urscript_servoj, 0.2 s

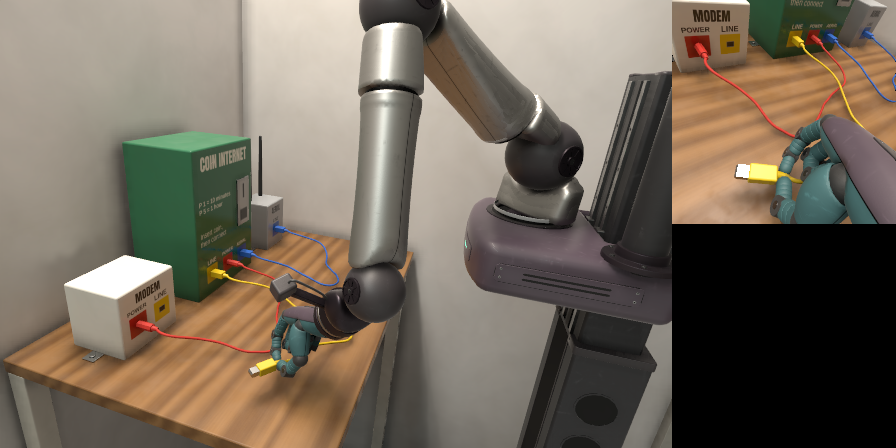R joints -40 58 20 111 87 -57 15, 402 279 37, 30 23 -93, 61 -79 0, 0, tips 17 37 106, 20 53 108, 6 45 63, -10 42 56, -22 42 51. Torso joints 791. Camera 182 748 464, 27 -90 -34, -95 -31 6
servoj([-0.6969, 1.0124, 0.3438, 1.9425, 1.5139, -0.9943, 0.2674])
rq_move(255)
set_thumb([0.017, 0.037, 0.106])
set_index([0.020, 0.053, 0.108])
set_middle([0.006, 0.045, 0.063])
set_ring([-0.010, 0.042, 0.056])
set_little([-0.022, 0.042, 0.051])
set_torso([0.791])

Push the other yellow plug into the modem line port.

servoj([-0.6266, 0.9773, 0.3648, 1.8366, 1.7099, -1.0462, 0.1597])
set_thumb([0.018, 0.043, 0.103])
set_index([0.020, 0.047, 0.104])
set_little([-0.021, 0.042, 0.051])
